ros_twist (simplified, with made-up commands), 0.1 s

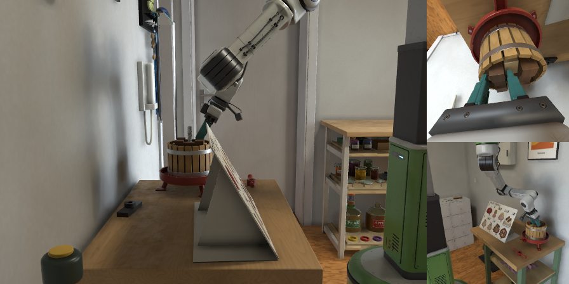R 644 -157 195, 50 0 -87, 1 100 0, 40. Base. Camera 573 1255 410, 2 -99 -17, -100 -1 -1

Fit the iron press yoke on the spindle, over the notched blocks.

twist: {linear: {x: 0.000, y: 0.000, z: 0.037}, angular: {x: 0.00, y: 0.00, z: 0.00}}
gripper: {position: 0.040}
cmd_vel: {linear: {x: 0.000, y: 0.000}, angular: {z: 0.00}}
